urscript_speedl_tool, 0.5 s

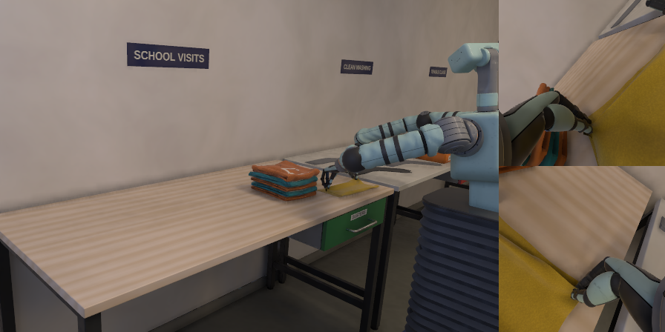R 538 515 1976, 22 84 -50, -60 52 60, 0, tips 13 34 104, 15 42 105, 2 38 106. L 370 507 1792, -11 99 10, 70 15 -70, 0, tips 12 -34 106, 17 -44 106, 4 -42 106. Base. Camera 1336, 1 24 97, 100 -5 0

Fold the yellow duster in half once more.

speedl(in_tool([-0.002, 0.002, -0.001, 0.00, 0.00, 0.00]), a=5) # right
rq_move(255) # right
set_thumb([0.000, 0.000, 0.000]) # right
set_index([0.000, 0.000, 0.000]) # right
set_middle([0.000, 0.000, 0.000]) # right
speedl(in_tool([-0.001, -0.022, 0.007, 0.21, 0.01, 0.00]), a=5) # left
rq_move(255) # left
set_thumb([0.000, 0.000, 0.000]) # left
set_index([0.000, 0.000, 0.000]) # left
set_middle([0.000, 0.000, 0.000]) # left
set_base([0.000, 0.000, 0.000])
